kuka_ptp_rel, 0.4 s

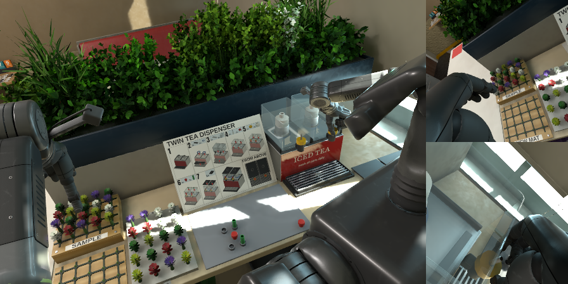R joints 112 53 -125 92 74 -98 132, 468 -441 1012, 0 -2 -100, -10 -99 2, 10, tips 4 30 123, 17 65 125, 7 45 69, -10 41 62, -22 41 56. L joints 10 114 21 94 111 -80 12, 375 463 1314, 0 0 -100, -100 0 0, 96, tips 15 12 123, 21 -106 124, 4 -106 125, -13 -107 122, -28 -104 102. Torso joints 345. Base. Camera -143 393 1670, 74 -36 -56, -51 -85 -13

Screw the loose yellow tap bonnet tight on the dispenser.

R: PTP_REL {A1 0.05, A2 0.11, A3 -0.01, A4 0.12, A5 -0.03, A6 -0.01, A7 0.02}
R: GRIP(23.8)
R: SET_thumb({thumb_x 1.1, thumb_y -23.5, thumb_z 4.1})
R: SET_index({index_x -3.3, index_y 22.7, index_z 4.6})
L: PTP_REL {A1 0.16, A2 -0.03, A3 -0.02, A4 0.12, A5 -0.03, A6 -0.08, A7 0.08}
